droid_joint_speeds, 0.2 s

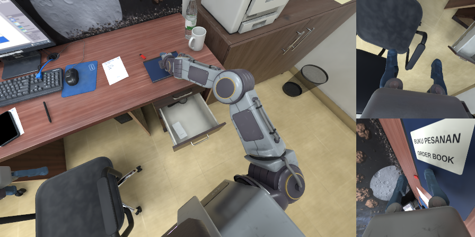R joints 113 14 23 57 19 6 72, 683 -281 800, 85 -15 -50, -49 9 -87, 36. L joints 152 6 -20 84 -12 -67 -10, 432 346 884, 0 0 -100, 0 -100 0, 72. Torso joints 253. Base. Camera 206 -33 1271, 31 -22 -93, -58 -81 0

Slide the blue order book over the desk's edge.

[0.15, 0.09, 0.00, 0.46, 0.03, 0.28, 0.05, 0.50, 0.02, -0.01, -0.02, 0.05, 0.00, 0.02, -0.01, 0.00, 0.000, 0.000, 0.000, 0.00]
